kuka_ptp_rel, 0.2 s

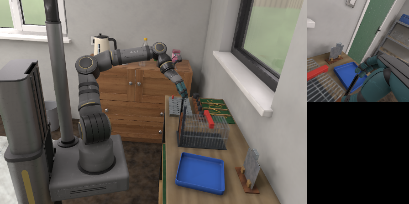R joints 77 -53 74 97 6 78 98, 428 89 230, 38 -15 -91, -4 -99 14, 52, tips 12 7 104, 18 72 105, 4 71 105. Torso joints 430. Base. Camera 64 -753 621, 24 87 -43, 97 -24 6

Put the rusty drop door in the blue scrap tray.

PTP_REL {A1 -2.17, A2 -3.21, A3 -1.39, A4 3.07, A5 3.18, A6 0.95, A7 7.36}
GRIP(52.2)
